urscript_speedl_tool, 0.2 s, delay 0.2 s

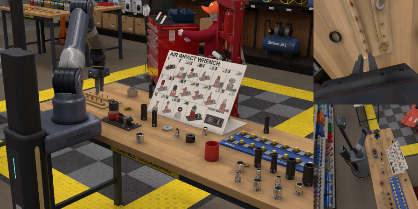R -305 740 2382, 0 100 -1, 69 1 72, 17. Base. Camera 833, 0 33 95, 100 0 0

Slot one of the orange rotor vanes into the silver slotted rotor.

speedl(in_tool([-0.003, -0.003, 0.075, 0.00, 0.00, 0.00]), a=5)
rq_move(216)
set_base([0.000, 0.000, 0.00])
